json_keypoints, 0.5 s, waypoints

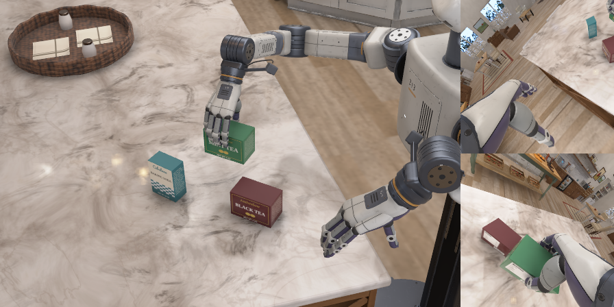R 567 -183 1096, 0 0 -100, 61 79 0, 62, tips 15 9 124, 21 86 125, 4 85 125, -13 84 121, -27 83 109. L 460 400 1252, 0 0 -100, -96 29 0, 96, tips 15 12 123, 21 -106 124, 4 -106 125, -13 -107 122, -28 -104 102. Camera 833 1087 2072, -16 -76 -63, -97 24 -4
{"right": {"points": [566.9, -182.7, 1216.0, 542.2, -215.0, 1096.0, 592.1, -150.4, 1096.0], "thumb": [14.6, 8.8, 124.4], "index": [21.0, 85.8, 125.4], "middle": [3.8, 85.0, 125.2], "ring": [-12.6, 83.8, 121.2], "little": [-27.2, 82.5, 108.9]}, "left": {"points": [460.1, 399.9, 1371.5, 404.5, 417.1, 1251.6, 515.5, 383.3, 1251.4], "thumb": [15.0, 12.0, 123.1], "index": [21.1, -105.6, 124.2], "middle": [4.0, -106.2, 125.3], "ring": [-12.6, -106.9, 121.5], "little": [-28.2, -104.4, 102.2]}}

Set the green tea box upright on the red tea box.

{"right": {"points": [538.7, -73.3, 1219.4, 518.1, -99.8, 1099.5, 559.2, -47.4, 1099.4], "thumb": [14.7, 38.7, 119.3], "index": [20.9, 71.5, 124.4], "middle": [4.2, 76.4, 124.1], "ring": [-12.4, 79.6, 121.7], "little": [-27.0, 80.9, 109.0]}, "left": {"points": [460.3, 400.1, 1371.4, 404.6, 417.2, 1251.5, 515.6, 383.4, 1251.3]}}
